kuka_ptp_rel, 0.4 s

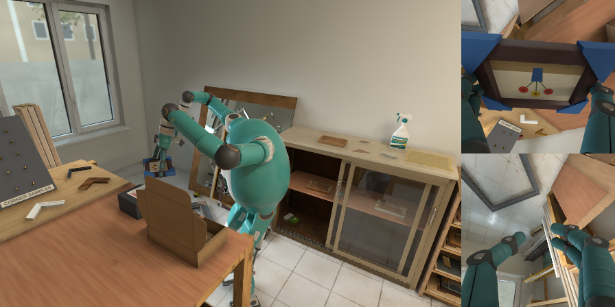R joints 90 95 -52 129 99 -93 -18, 382 -307 127, 36 -7 -93, 24 97 2, 35, tips 0 -27 146, 12 26 147, -12 26 147. L joints 96 72 -53 101 94 -104 -34, 483 265 162, 27 3 -96, -9 100 0, 126, tips 0 80 142, 12 -85 139, -12 -83 141. Torso joints 484. Base. Camera 449 1311 637, -24 -90 -38, -97 25 2

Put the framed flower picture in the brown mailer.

R: PTP_REL {A1 0.55, A2 -0.70, A3 0.12, A4 0.31, A5 0.04, A6 -0.70, A7 0.95}
L: PTP_REL {A1 -0.42, A2 0.79, A3 0.25, A4 0.33, A5 0.23, A6 0.31, A7 -0.39}
SET_base({forward -1.9, left 6.7, turn_left 2.36})
